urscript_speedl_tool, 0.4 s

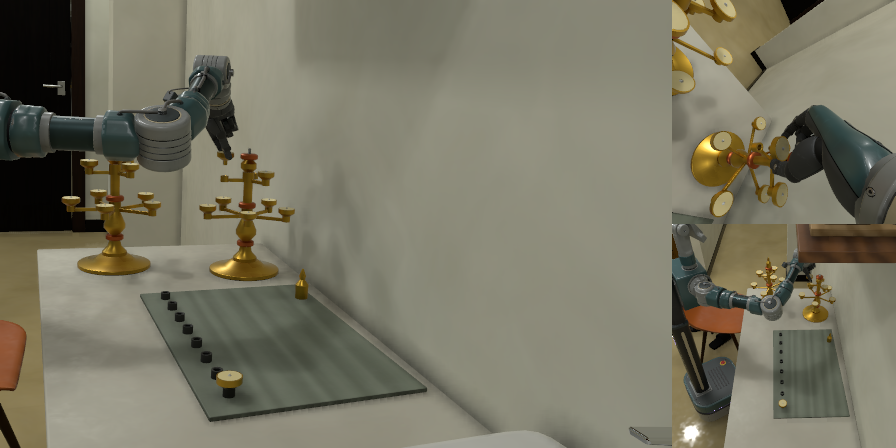R -248 202 1694, 35 92 15, -38 0 93, 22, tips 15 21 124, 15 70 125, 7 45 62, -10 43 56, -22 42 51. Base. Camera 495, 1 20 98, 100 -7 0

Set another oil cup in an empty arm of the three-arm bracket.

speedl(in_tool([0.007, 0.002, 0.020, 0.00, 0.00, 0.00]), a=5)
rq_move(237)
set_thumb([0.000, 0.000, 0.000])
set_index([0.000, 0.000, 0.000])
set_middle([0.000, 0.000, 0.000])
set_ring([0.000, 0.000, 0.000])
set_little([0.000, 0.000, 0.000])
set_base([0.000, 0.000, 0.000])
